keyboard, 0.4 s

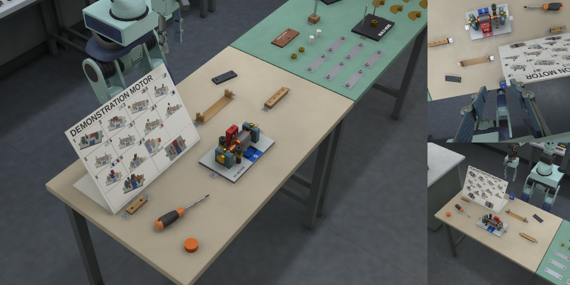R -135 955 1415, 1 100 -1, -56 0 -83, 58. Base. Camera 1301, 0 71 71, 100 0 0

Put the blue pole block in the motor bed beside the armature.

> a59 f83 w37 q1
